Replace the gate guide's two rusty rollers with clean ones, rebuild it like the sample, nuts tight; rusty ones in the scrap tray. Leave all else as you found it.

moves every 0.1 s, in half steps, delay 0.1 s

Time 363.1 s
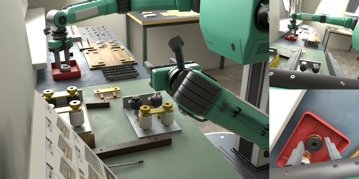C524 R415611578500600500547500588050e483552641 L514561438472506596596499528059e601608417

R539416454500492500500
R557442432500486500500e490474478
R568466416500482500500e489484469
R574484410500482500500e487496460
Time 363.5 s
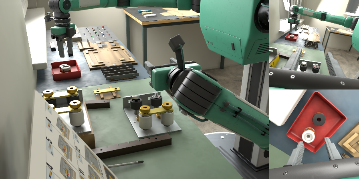C524 R424595566500600500540500591050e483545640 L514561438472506596596499528059e601608417

R577492406501480498500e489498455
R576494408501480498500e485498445
R576492408500480500500e486502443
R576492408498480499500e487500440 Le498498501
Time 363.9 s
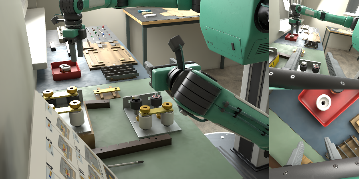C524 R440594546500600500526500596050e480544631 L514561438472506596596499528059e601608417

R577494406498480499500e488498429
R574494408500480500500e491496426
R574492408500480500500
R574492410500480500500
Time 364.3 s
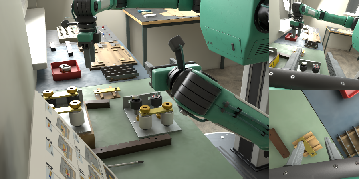C524 R456593525500600500511500599050e478543617 L514561438472506596596499528059e601608417

R576490408498480499500
R576492410498480499500
R574492410498480499500e509494411
R574494410500480500500e514488406
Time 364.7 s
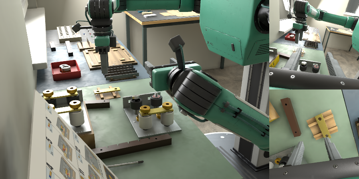C524 R473591504500600500496500600050e477543599 L514561438472506596596499528059e600609416

R576492410500480500500
R576496410498480499500
R573498412498482499500
R563506425500484500500
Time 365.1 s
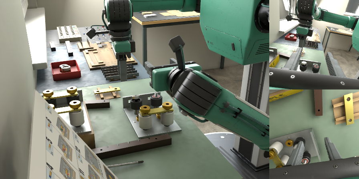C524 R489590483500600500480500598050e481541578 L514561438472506596596499528059e601608417

R552516441500488500500
R529514467498494501500
hold
R501498502
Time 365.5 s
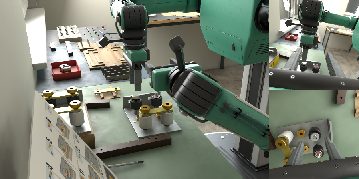C524 R497593472500600500473500596050e487543564 L514561438472506596596499528059e601608417

hold
R501498502
hold
R501498504
